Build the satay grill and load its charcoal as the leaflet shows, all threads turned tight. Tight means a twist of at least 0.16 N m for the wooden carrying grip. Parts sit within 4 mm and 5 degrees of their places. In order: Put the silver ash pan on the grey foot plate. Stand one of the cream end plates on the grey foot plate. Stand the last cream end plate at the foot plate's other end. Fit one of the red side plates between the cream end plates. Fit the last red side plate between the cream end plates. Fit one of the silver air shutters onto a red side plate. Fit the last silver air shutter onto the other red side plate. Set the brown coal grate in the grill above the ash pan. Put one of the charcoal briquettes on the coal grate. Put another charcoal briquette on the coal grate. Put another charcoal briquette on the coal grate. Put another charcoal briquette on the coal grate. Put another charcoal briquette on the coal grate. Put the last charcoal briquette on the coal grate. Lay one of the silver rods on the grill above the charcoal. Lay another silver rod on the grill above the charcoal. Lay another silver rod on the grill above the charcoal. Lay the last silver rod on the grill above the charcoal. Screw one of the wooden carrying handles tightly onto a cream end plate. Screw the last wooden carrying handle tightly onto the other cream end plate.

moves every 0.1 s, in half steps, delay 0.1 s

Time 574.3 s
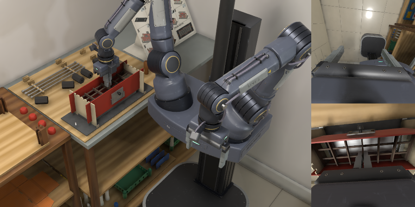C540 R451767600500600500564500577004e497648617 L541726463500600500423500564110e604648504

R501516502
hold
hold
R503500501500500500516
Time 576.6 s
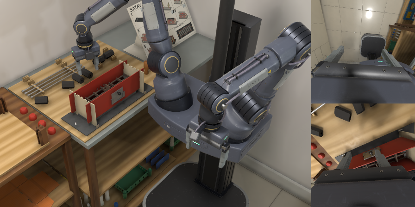C540 R425757615501600499590500544068e485649609 L541726463500600500423500564110e604648504

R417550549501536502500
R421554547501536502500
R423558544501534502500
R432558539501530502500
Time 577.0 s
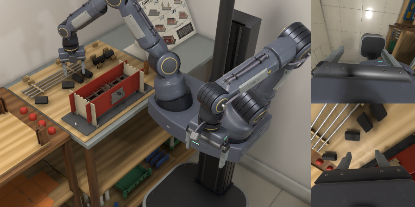C540 R406770625500600500598500518068e462659599 L540726463500600500423500564110e604648504

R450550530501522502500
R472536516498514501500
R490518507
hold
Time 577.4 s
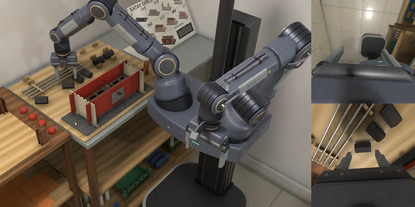C540 R400777629501600500600500509068e452668599 L540726463500600500423500564110e604648504

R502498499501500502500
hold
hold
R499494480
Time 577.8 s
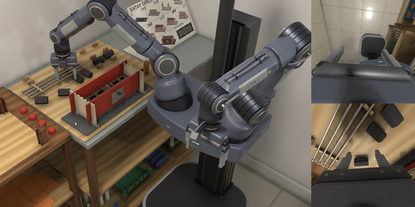C540 R400777629500600500600500509068e452668599 L540726463500600500423500564110e604648504

R497490459
R497488445
R498492447500502500500
R498506456
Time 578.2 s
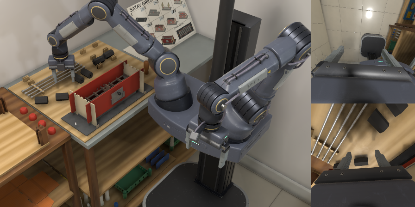C540 R399775619500600500600500508068e454666595 L540726463500600500423500564110e604648504

R498524470
R499538485
R501544493
R502542499
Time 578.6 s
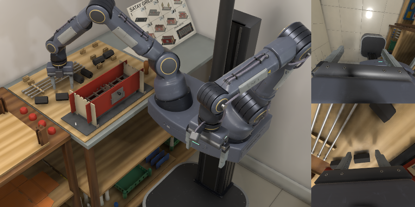C540 R398782614500600500600500508068e450669592 L540726463500600500423500564110e604648504

R502534499
R503518501
hold
hold
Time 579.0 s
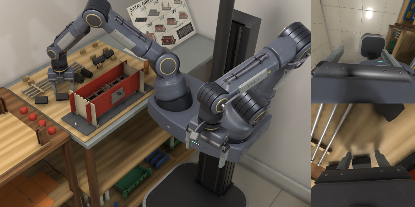C540 R398787614500600500600500508068e448672592 L541726463500600500423500564110e604648504

R503498501500500500460
R501498502500500500460
R500498500500500500460
hold
R502498499500500500460
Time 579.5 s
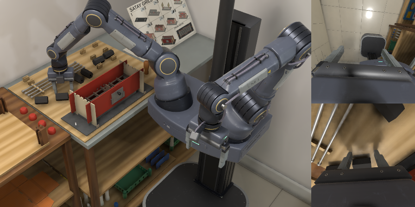C540 R398787614500600500600500508048e448672592 L540726463500600500423500564110e604648504

R503498501501500502460
R503498501501500502466
R503498501500500500500
R503498501
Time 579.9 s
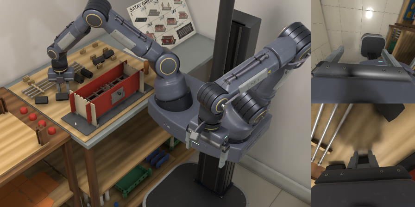C540 R398787614500600500600500508017e448672592 L541726463500600500423500564110e604648504

hold
hold
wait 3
R494498501500496500540
R487498500500492500540
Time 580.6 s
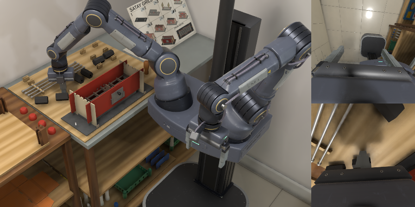C540 R398787614500600500600500508000e448672592 L541726463500600500423500564110e604648504

R491498500500492500540
R498498501500496500540
R503498501500500500540
R502498499500500500540
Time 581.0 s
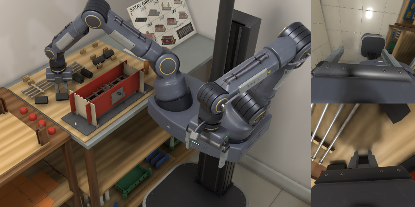C540 R396787614500600500599500512040e447673592 L540726463500600500423500564110e604648504

R502498499500500500530
hold
hold
hold
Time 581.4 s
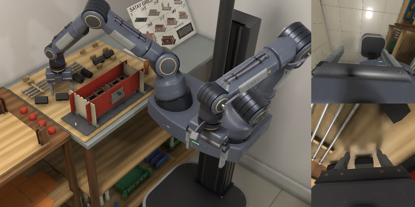C540 R396787614500600500599500512077e447673592 L540726463500600500423500564110e604648504

hold
R504498482
R507498465
R507498461
R506498468
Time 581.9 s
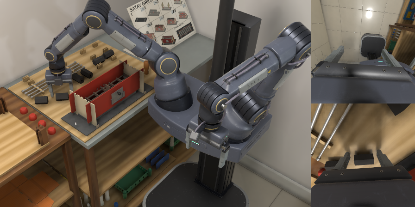C540 R397787609500600500599500512077e448672590 L541726463500600500423500564110e604648504

R504498482
hold
hold
R503498501499500503460
